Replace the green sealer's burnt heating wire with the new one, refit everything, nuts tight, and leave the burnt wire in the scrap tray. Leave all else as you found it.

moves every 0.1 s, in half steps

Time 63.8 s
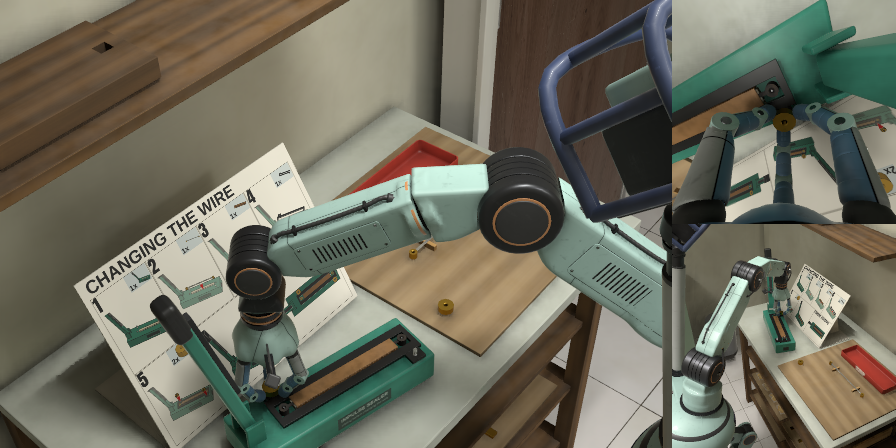C541 R464779477500600499403500526022t500481647i517510647m483509647e547691476

R498500501501400502500t500513494i483489491m516492491
R498500501501392502500i484489491m516492491
R500498500501388502500t500513494
R500498500500390500500
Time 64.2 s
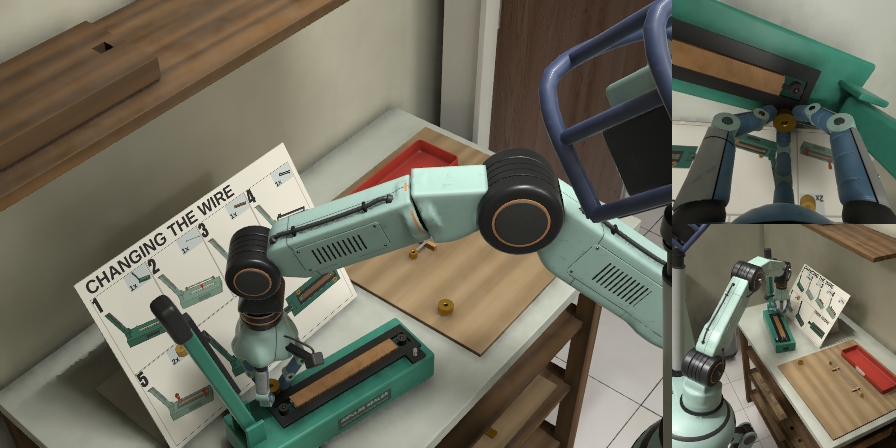C541 R464779477500600499413500450021t500482646i516510646m484509646e547691476

R500500500502390499500
R500500500503388501500
R500498500501390502500
R500498500500390500500
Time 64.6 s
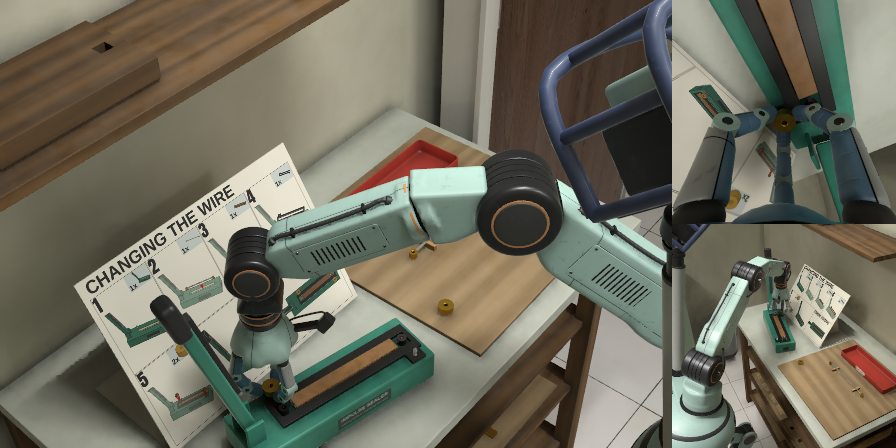C541 R464779477501600500469501405021t500482646i516510646m484509646e546691475

R500498500500390500500i485489491m517493491
R500498500501388502500
R501498502501390502500
R501500502501390502500
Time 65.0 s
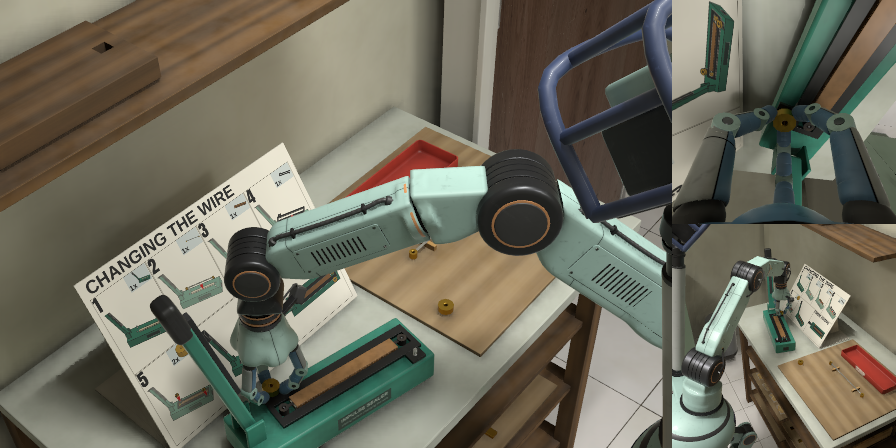C541 R464779477501600501549500413021t500482646i516510646m484509646e547691475

R501500502500392500500
R501498502500406500500
R501498502500426500500
R501498502501456502500m517494492
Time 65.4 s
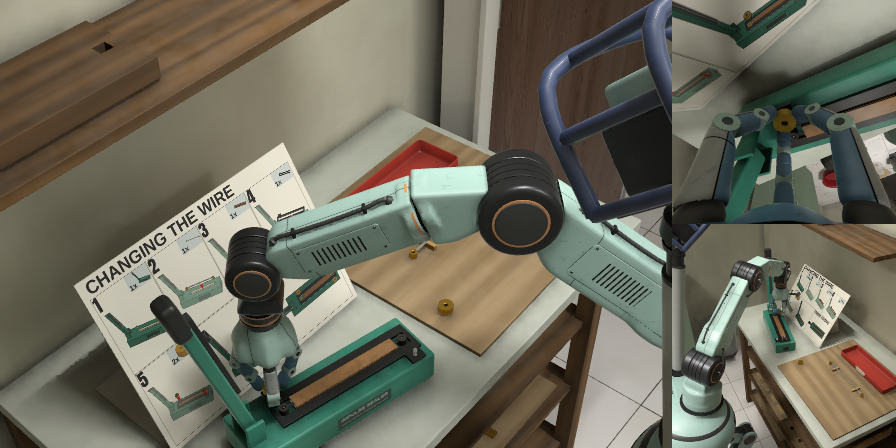C541 R464779477500600501597500475020t500482646i516510646m484509646e547691475

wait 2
R501500502
Rt500510496i489492494m513495494
R501498502t500503498i496497498m505498498
R501498502500506500500t500499500i501501500m499501500
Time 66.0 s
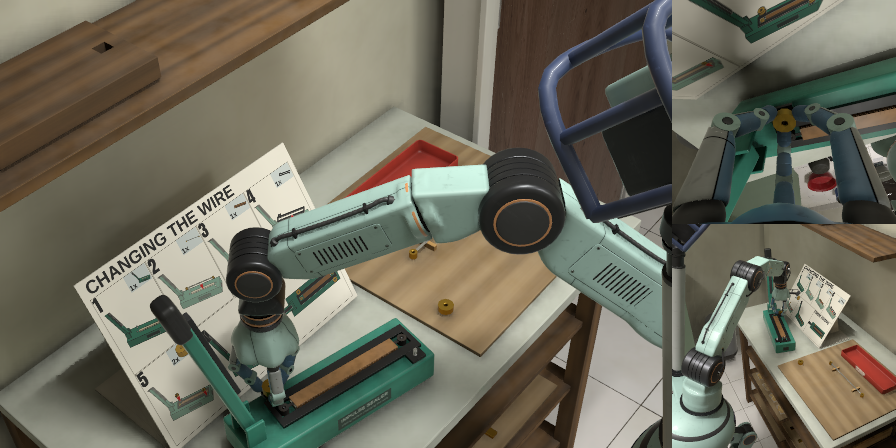C541 R464779477499600501598501481021t500482647i516510646m484510646e547690475

R501498502499530498500t500497500i503502500m497502500
R501498502499560498500t500496500i504502500m496502500
R500500500500588500500
R500500500500604500500t500498500
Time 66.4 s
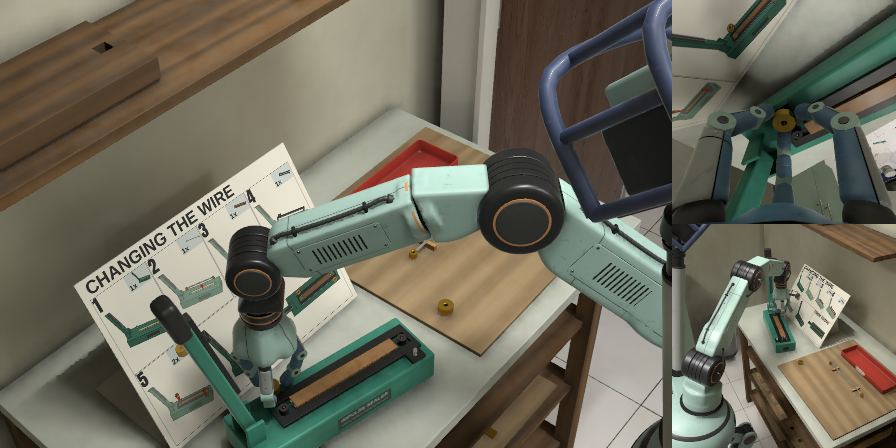C541 R464778478500600501583500444030t500478647i520512646m480512647e547690475

R500500500499610498500t500498500
R500500500499610498500
R500500500500610500500
R499500498500610500500
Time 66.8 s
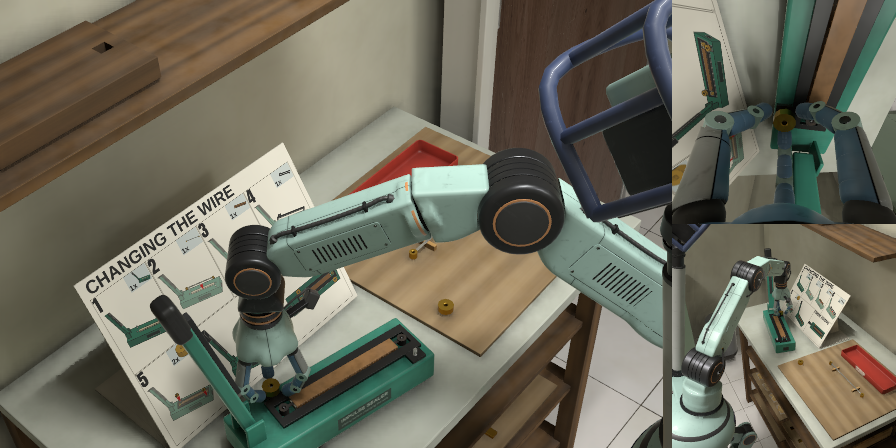C541 R464778478501600500525500403031t500476647i521512647m481512646e547691475

R499502498499610498500
R500500500499610498500
R501500502500610500500
R500500500500610500500
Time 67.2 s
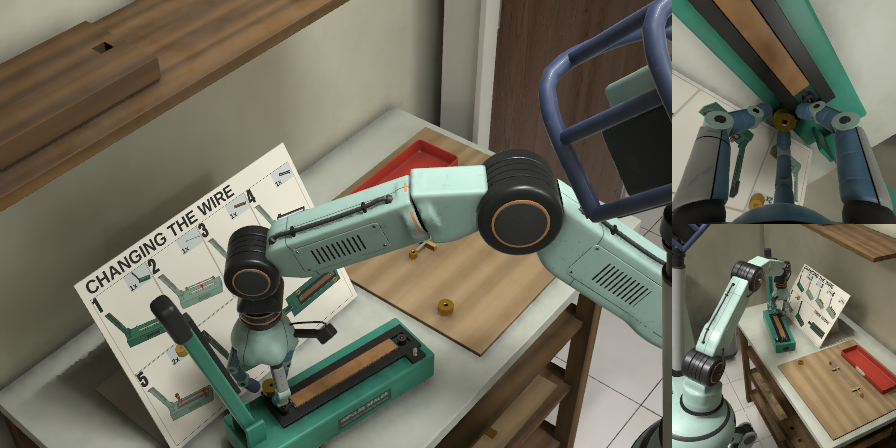C541 R464778477501600500445501416032t500476647i521512647m479512647e547691475

R500500500497608499500
R500500500497608499500
R500498500500610500500
R500500500500608500500
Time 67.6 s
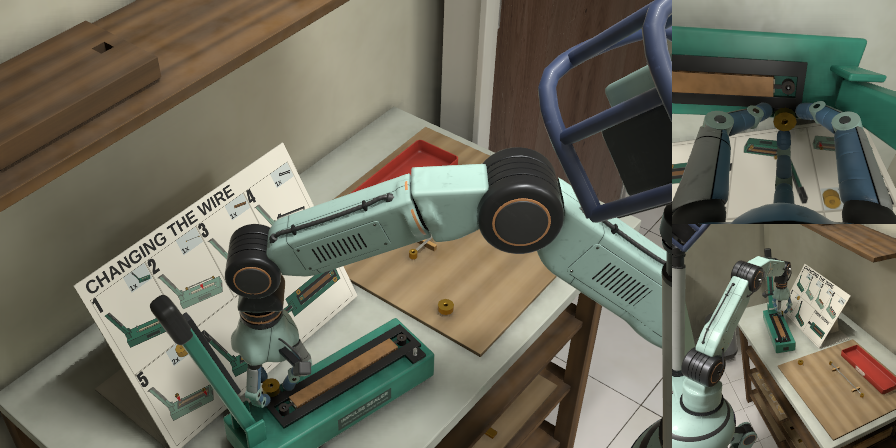C541 R464778477500600499400500495032t500476647i521512647m479512647e547690475

R500500500500594500500
R498500501499578498500
R499502498499544498500
R500502500
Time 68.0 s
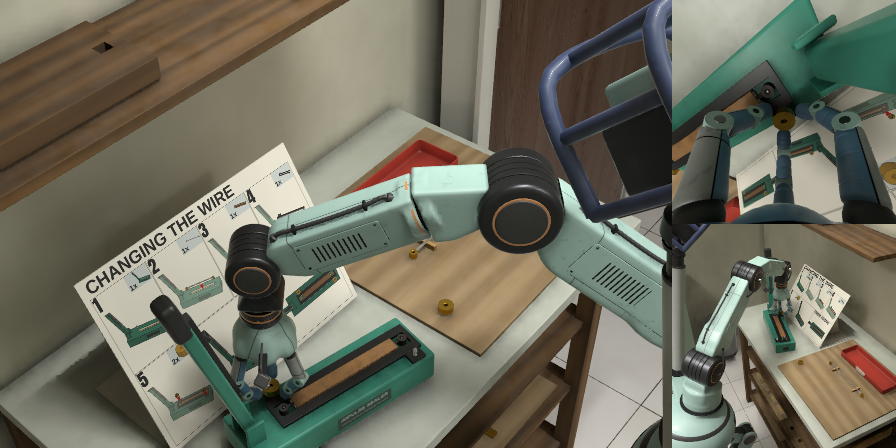C541 R464778477500600499412501548032t500476647i521512646m479512647e547691476

hold
hold
Rt500505500i496498500m504498500
R500502500
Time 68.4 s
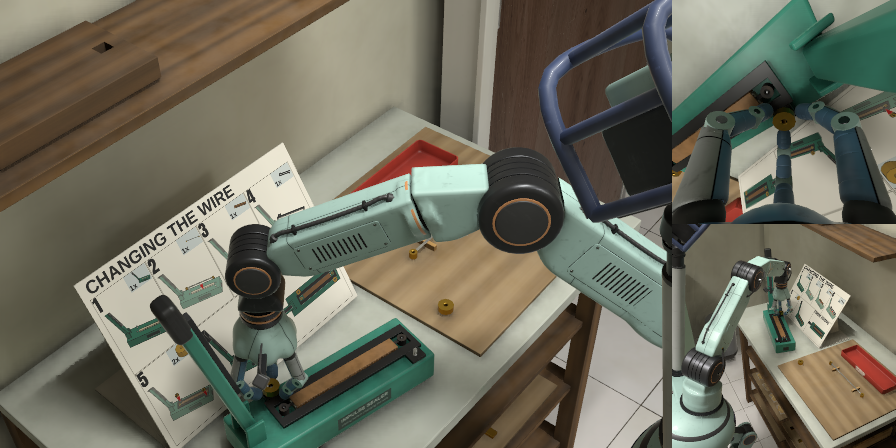C541 R464778477500600499412501548028t500478647i519511647m481511647e547691476

Rt500505500i496497500m505498500
R500500500500494500500t500501500i496497500m505497500
R500500500500470500500i501500500
R500502500501440502500t500506498i494496497m506497497
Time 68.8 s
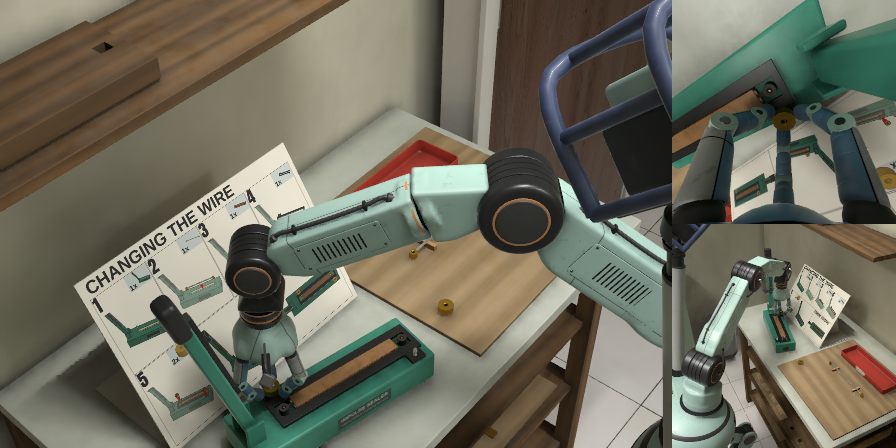C541 R464778478500600499406500534024t500479647i518511647m483509647e547691476

R500502500501414502500t500511495i488492493m511495493
R499500498500398500500t500511495i487491493m512495493
R500498500500390500500t500511495i486490493m514494493
R500498500501388502500t500512495i486489492m515493492
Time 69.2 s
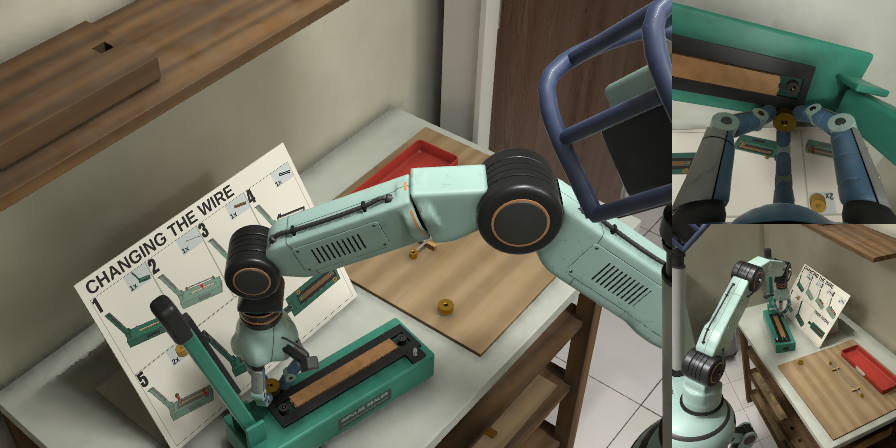C541 R464779477501600499405500469021t500482646i516511646m484508646e547691476

R500498500501388502500t500512494i485488491m516493491
R500498500502388499500
R500498500502390499500
R502498499501390502500
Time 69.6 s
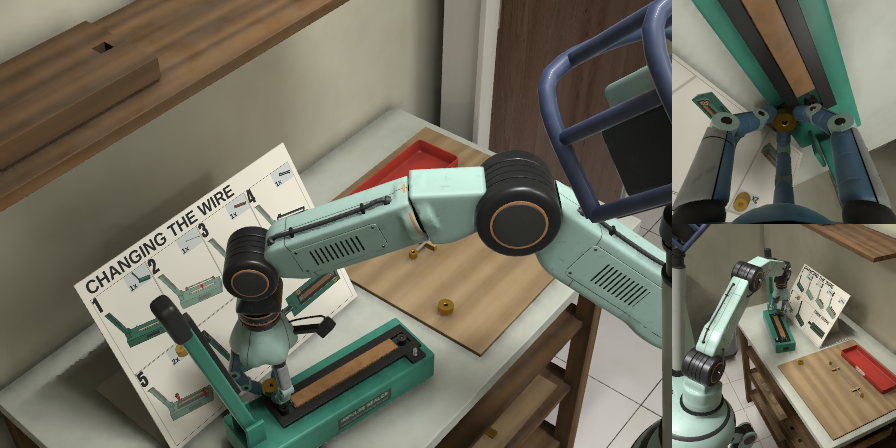C541 R464779477501600500469500405021t500482646i516511646m484508646e546691475

R502498499501390502500
R501498502500390500500
R501498502500388500500
R501498502501388502500
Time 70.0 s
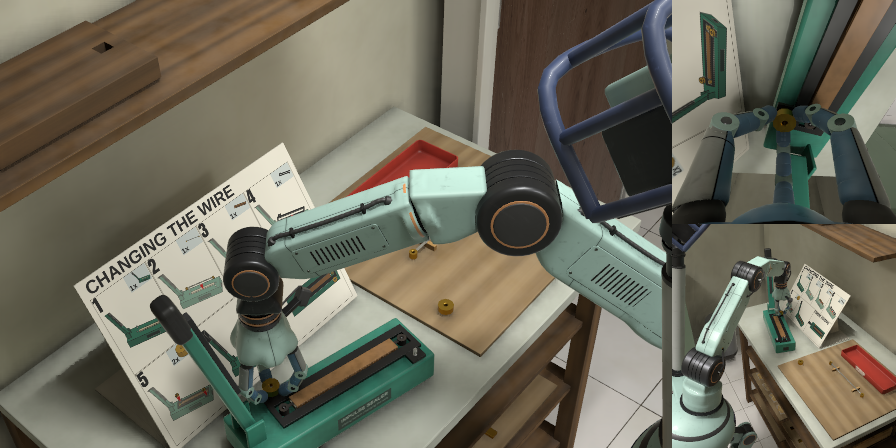C541 R464779477501600500540500408021t500482646i516511646m484508646e546691475

R503498501501390502500m517494492
R501498502501392502500
R501498502501406502500t500512495i487487492
R501498502501426502500
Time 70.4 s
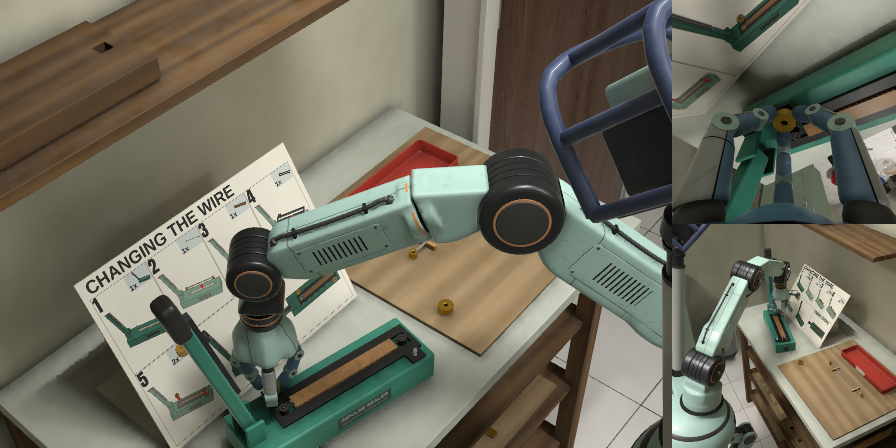C541 R464779477500600501595501469021t500482646i516510646m484509646e547690475

R501498502500456500500
hold
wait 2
Rt500506497i493494496m509497496
R499498503500504500500t500501500i499500500m501500500
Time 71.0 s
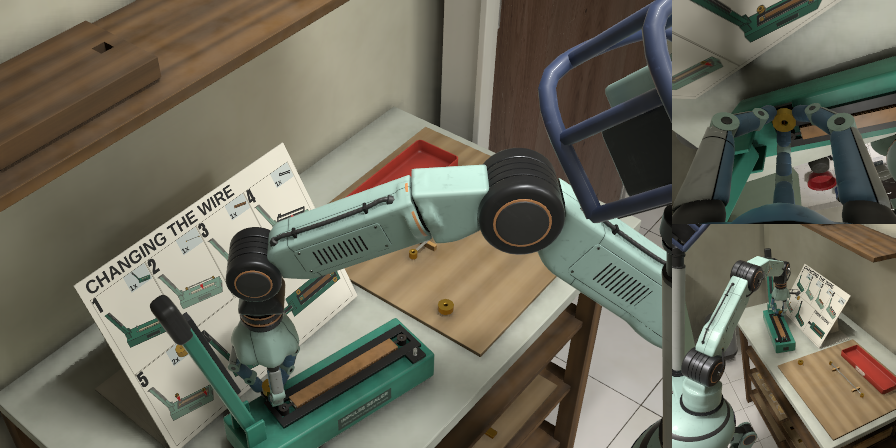C541 R464779477500600500598500481021t500481646i516510646m484509646e547690475

R499498503500530500500t500498500i502501500m498501500
R501498502500562500500t500496500i504501500m497502500
R501500502500588500500
R500500500499604498500i502501500
